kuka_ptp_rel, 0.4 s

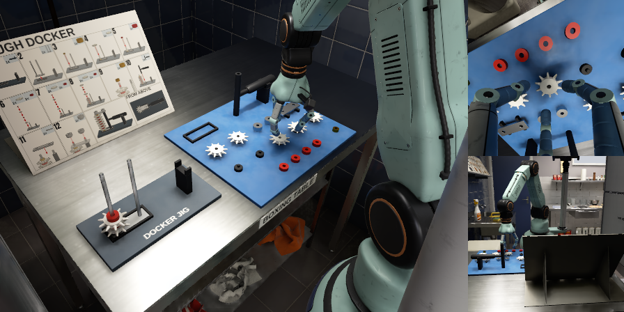R joints 35 19 112 6 43 -71, 355 -257 70, 0 0 -100, 85 52 0, 56, tips 0 -36 147, 31 18 147, -31 18 147. Torso joints 283. Base. Camera -13 423 598, 47 -60 -65, -76 -64 4

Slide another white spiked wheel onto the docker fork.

PTP_REL {A1 -0.06, A2 0.31, A3 0.19, A4 0.03, A5 -0.51, A6 0.01}
GRIP(56.4)
